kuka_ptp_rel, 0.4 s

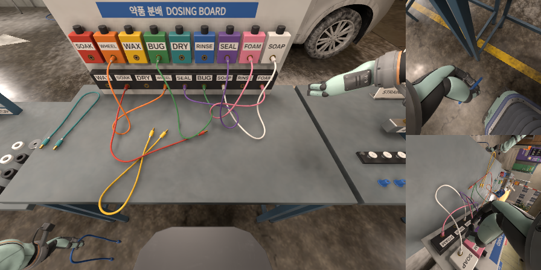R joints 93 107 -80 120 136 -43 -92, 496 -305 1076, 80 -1 -59, -18 95 -27, 0, tips 15 32 90, 16 48 92, 5 37 62. L joints -43 64 -1 112 74 -47 96, 152 433 666, -1 -68 -73, -24 -71 67, 0, tips 13 -39 102, 18 -45 101, 4 -34 91. Torso joints 215. Base. Head 0 45. Camera 153 0 1328, 59 0 -81, 0 -100 0

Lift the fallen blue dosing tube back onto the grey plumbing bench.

R: PTP_REL {A1 -0.02, A2 -0.06, A3 -0.03, A4 -0.05, A5 -0.02, A6 0.03, A7 -0.02}
L: PTP_REL {A1 0.07, A2 -0.01, A3 -0.05, A4 -0.04, A5 0.00, A6 -0.03, A7 0.01}
